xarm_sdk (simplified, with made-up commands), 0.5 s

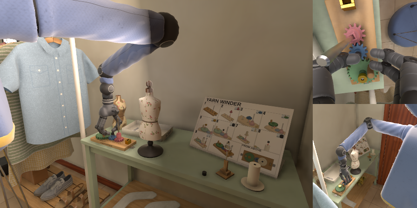R 609 124 66, -1 -1 -100, -100 -4 1, 19, tips 0 -21 158, 15 20 160, -15 21 160. Base. Camera 130 -736 469, 69 69 -24, 70 -71 -1
arm.set_servo_cartesian([609.2, 124.1, 65.9, 179.5, -0.4, -87.8])
arm.set_gripper_position(108)
arm.move_thumb(0.0, -21.4, 157.6)
arm.move_index(15.2, 20.0, 160.2)
arm.move_middle(-15.2, 20.9, 159.9)
base.move(0.0, 0.0, 0.0)

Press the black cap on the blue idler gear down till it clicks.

arm.set_servo_cartesian([608.0, 124.0, 49.8, 179.4, -0.4, -87.8])
arm.set_gripper_position(115)
arm.move_thumb(0.0, -22.6, 160.4)
arm.move_index(15.2, 20.1, 160.4)
arm.move_middle(-15.2, 21.2, 159.9)
base.move(0.1, 0.1, 0.0)
